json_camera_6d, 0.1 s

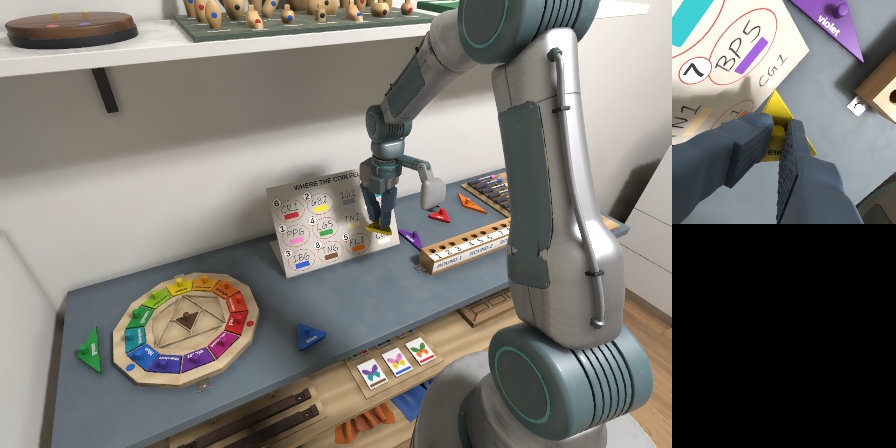R 115 -7 907, 3 82 58, 77 35 -54, 11. Base. Camera 1467, 1 -80 -59
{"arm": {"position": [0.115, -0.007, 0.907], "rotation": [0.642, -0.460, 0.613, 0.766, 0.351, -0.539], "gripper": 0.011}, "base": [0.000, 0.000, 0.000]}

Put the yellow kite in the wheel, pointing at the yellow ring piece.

{"arm": {"position": [0.055, 0.011, 0.887], "rotation": [0.551, -0.490, 0.675, 0.834, 0.297, -0.465], "gripper": 0.008}, "base": [0.000, 0.000, 0.000]}
